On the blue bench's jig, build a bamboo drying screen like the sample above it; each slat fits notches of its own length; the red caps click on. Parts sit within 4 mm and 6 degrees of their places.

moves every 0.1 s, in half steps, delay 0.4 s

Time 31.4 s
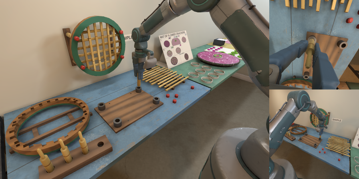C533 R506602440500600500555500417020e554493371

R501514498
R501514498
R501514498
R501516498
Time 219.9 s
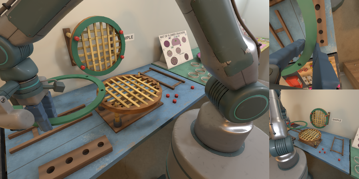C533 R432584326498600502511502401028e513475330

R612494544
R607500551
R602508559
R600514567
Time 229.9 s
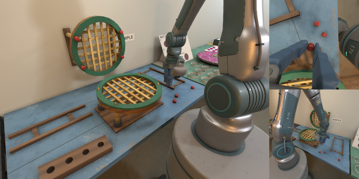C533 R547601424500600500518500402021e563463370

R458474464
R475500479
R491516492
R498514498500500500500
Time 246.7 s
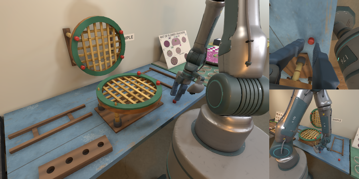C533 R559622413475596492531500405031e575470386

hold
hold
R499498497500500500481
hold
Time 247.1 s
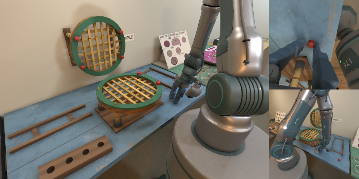C533 R557628413475596491531500405031e574474392

hold
hold
hold
hold
hold
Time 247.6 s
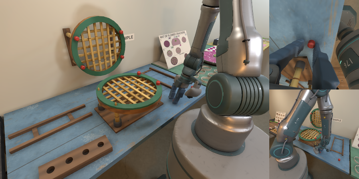C533 R557628413475596491531500405025e574474392

hold
R501484498
R501468498
R497442495
R492420493
R483400488
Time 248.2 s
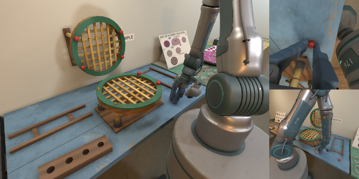C533 R557628413475596491531500405020e574474392

R470390482
R454390473
R442398465
R429410459
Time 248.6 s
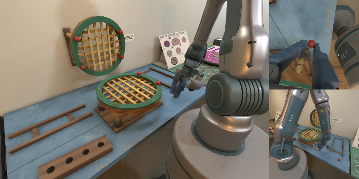C533 R556614413475596492531500405020e573467380

R418420453
R409432448
R404442445
R400452443
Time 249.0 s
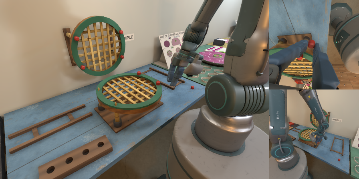C533 R546591407475597492531500405021e571458353

R397462440
R395472440499500502500
R393478439
R391486439
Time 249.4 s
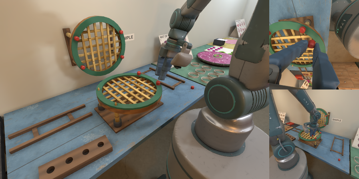C533 R529579397476597492531500405020e572456335

R391496439
R393506439
R397514441
R413524450
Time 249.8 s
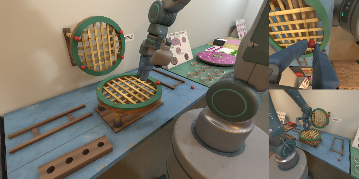C533 R504572383476597493530500405020e574456332

R434532463
R463530478
R486526491
R499514497
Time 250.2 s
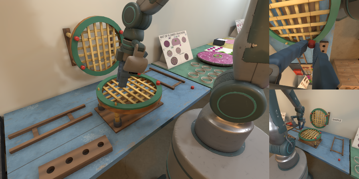C533 R482575370476597493531500405020e566456337

hold
hold
R503498499
hold
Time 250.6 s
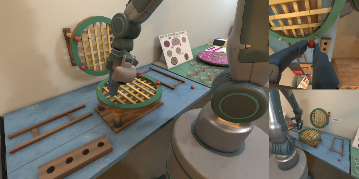C533 R475581367475596492531500405020e557457341

R504498499
hold
R504498499
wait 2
R504510493
R507524485
R507538485
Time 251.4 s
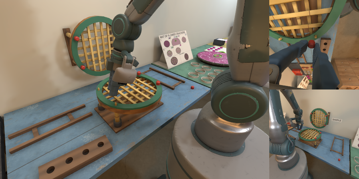C533 R475581367475596492531500405020e557457341

R507542492
R503534497
R503520499
R503514499
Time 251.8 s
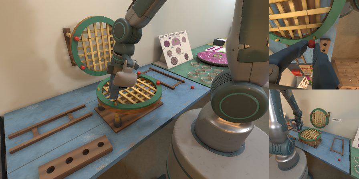C533 R476585365475596492531500405020e556457341

R504514499
R503514499
R503514499
R503520499
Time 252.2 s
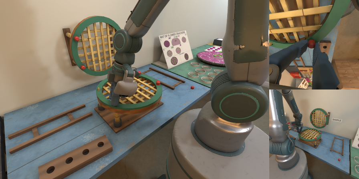C533 R476592364475596492531500405020e550459344

R503522499
R503522497
hold
R503512499
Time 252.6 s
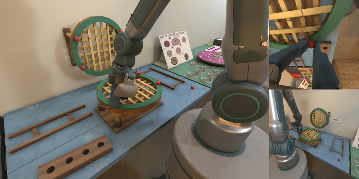C533 R476594364474596492531501405021e549459344

R503502499
R503494499
R503488499
hold
R503490499
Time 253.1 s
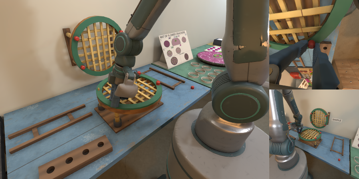C533 R476594364474596492531500405021e548459345

hold
hold
R503498499
R503502499502500501510
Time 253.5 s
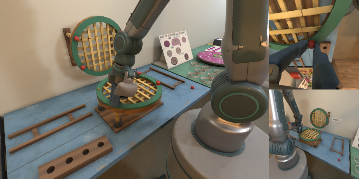C533 R476593364475596491531499405021e549459344

R503502499502500501509
hold
hold
hold
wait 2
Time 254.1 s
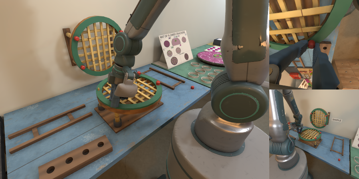C533 R476594364475596492531500405021e549459344

hold
hold
R503494497
R504490495
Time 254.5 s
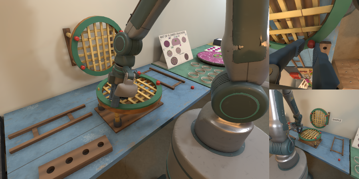C533 R476594364475596492531500405030e549459344

R503478497
R504464499
R517450507
R534444519
R563450539
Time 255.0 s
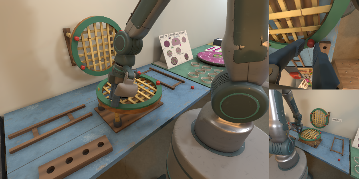C533 R476592364475596492531500405030e550459344

R587462557501502496500
R598478567502502494500
R602492569502502492503
R602502571502504492500
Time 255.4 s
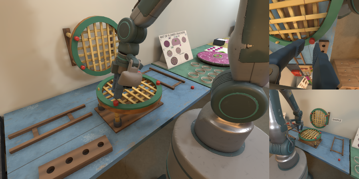C533 R481582367474596492531500405030e559457340

R602506571503504490500
R602512572503504490500
R602514573503504490500
R600518573505504491500
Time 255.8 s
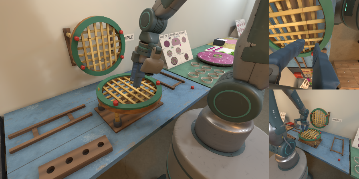C533 R502578381477597493529500404030e570456336

R601520573505504491500
R602524570503504490500
R600524571502504490500
R598526571504502491500
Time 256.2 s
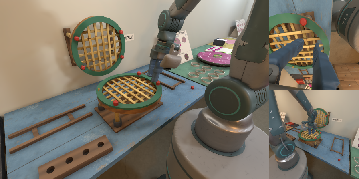C533 R523581397482598495526500404033e570456337

R598528571504502491500
R598530573505504489500
R598532572502504490500
R597534571502504490500
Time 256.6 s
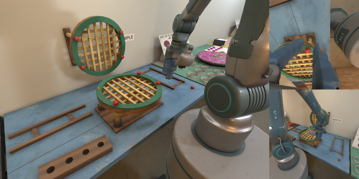C533 R544586413487599496524499403033e569457347

R597536570504504491500
R596538569504502491500
R594542568502502490500
R590546569502502490500
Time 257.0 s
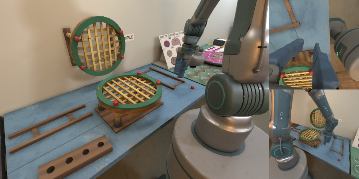C533 R565592429492600497522499402033e572460362

R583548563503504493500
R568548550
R549544535
R525536519
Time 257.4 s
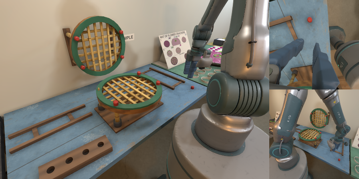C533 R583600442496600498520499402033e578466378

R507526505
R500512500
R498504498
hold
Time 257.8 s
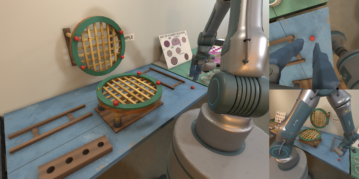C533 R599611454499600499518499402033e586475391

hold
hold
hold
R498496498
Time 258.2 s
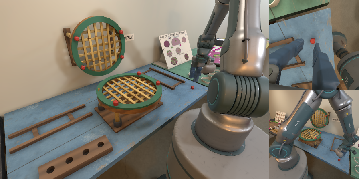C533 R599614454500600500518500402033e587477394

R496496497
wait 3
R503510492
R506524487
R506540487
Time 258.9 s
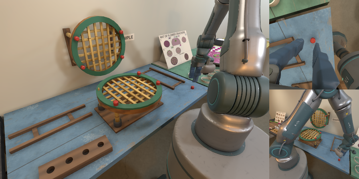C533 R599614454500600500518500402033e586477394

R503550492
R501546496
R500534498
R500520502
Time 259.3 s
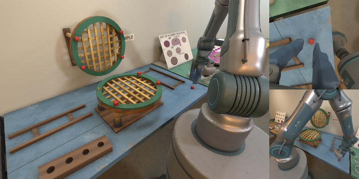C533 R600618453500600500518500402033e587478395

R498514502
R498506502
hold
hold
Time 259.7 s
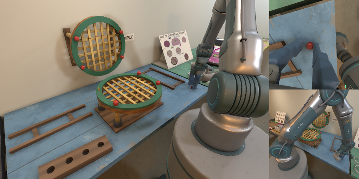C533 R600626453500600500518500402033e589483401

R500496498500500500479
hold
hold
hold
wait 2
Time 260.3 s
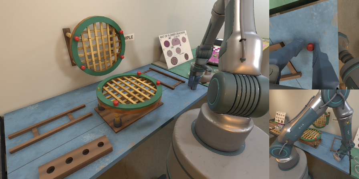C533 R600629453500600500518500402033e589484402

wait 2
R498484498
R497466495
R483442491
R464424484
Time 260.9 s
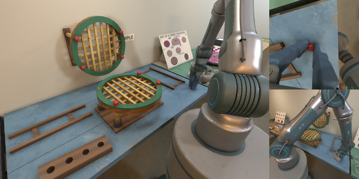C533 R600629453500600500518500402020e589484402

R435418474
R413422466
R399432460
R394440457
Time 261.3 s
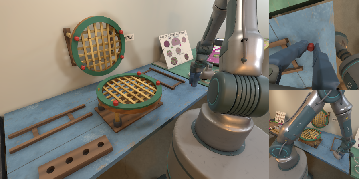C533 R598620453500600500518500402020e587480398

R390448456
R388452456
R388456456
R386458456
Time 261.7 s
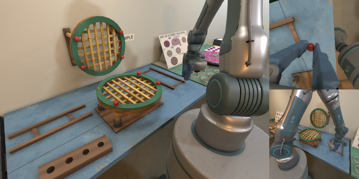C533 R579604445501600500518500402020e577469384

R384462455
R384464455
R384466455500500502500
R382470455
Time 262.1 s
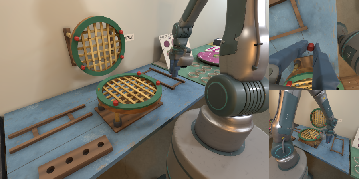C533 R555595436500600500518500402020e567463371

R382472455
R382472455
R382474455
R382476455
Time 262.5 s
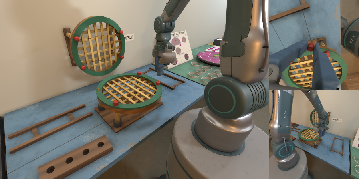C533 R530587426501600501518501402020e561460362

R380478455
R380480457
R380484457
R380486455
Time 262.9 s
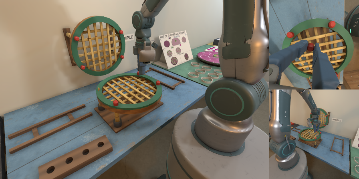C533 R504582417500600501518500402020e554460358

R380490455
R386496458500500500500
R403508465
R426516473
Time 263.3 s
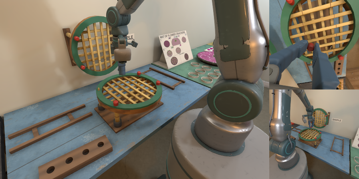C533 R479578407500600500518500402020e544463357

R460522485
R487522494
R500514500
hold
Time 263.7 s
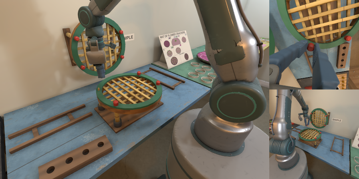C533 R456578398501600500518500402020e530468358

hold
hold
hold
hold
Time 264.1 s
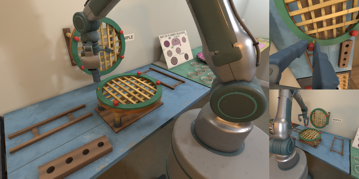C533 R452582397500600500518500402020e526471358

R506498501
hold
R506496501
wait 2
R504510490
R505524485
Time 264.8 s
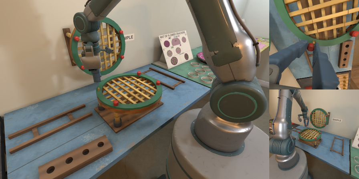C533 R453582397500600500518500402020e526471359

R502536486
R504542490
R503534494
R503520496
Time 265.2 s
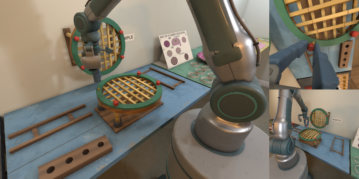C533 R453583397500600500518500402020e526471359

R504514499
R504514499
R502514500
R502516498
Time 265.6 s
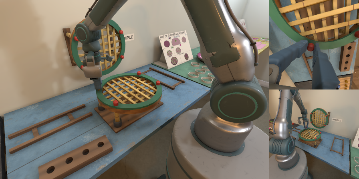C533 R453592395501600500518500402020e523473359

R502524498
R504528499
hold
hold
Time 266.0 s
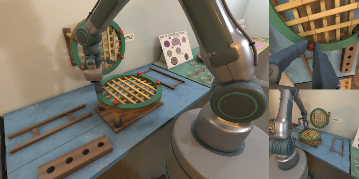C533 R453594395500600500518500402020e522473360

R505514497
R505502497
R505494497
R505488497
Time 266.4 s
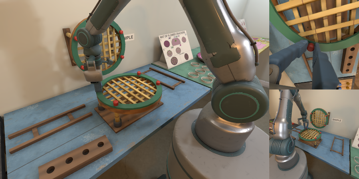C533 R453595395499600501518502402020e521474360

R505486497
hold
hold
hold
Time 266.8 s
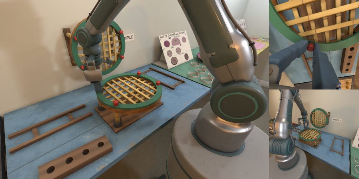C533 R453595395500600500518500402020e521474360

R502498500
R502502500500500502510
hold
hold
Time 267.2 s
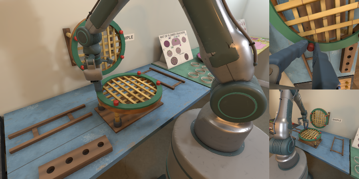C533 R453594394500600500518500402020e522473360

hold
hold
R503496496
R503490494
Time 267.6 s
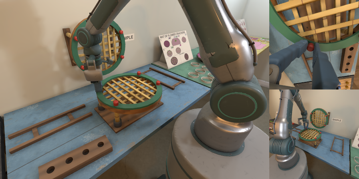C533 R453594395500600500518500402028e522473360

R505478495
R507462497
R515444497
R525426496
R546412490
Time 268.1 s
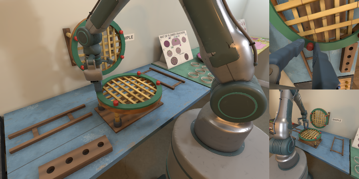C533 R453594394500600500518500402031e522473359

R561404486
R566408485
R561420488500500498530
R544446490
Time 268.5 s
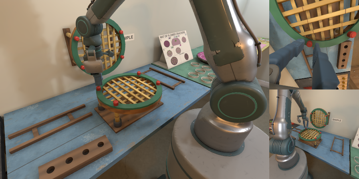C533 R456583393499600500518500402031e529468356

R528466493
R515484497
hold
hold
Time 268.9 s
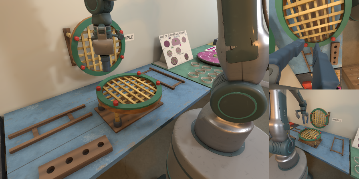C533 R467565391499600500518501402031e545461349

hold
hold
hold
hold
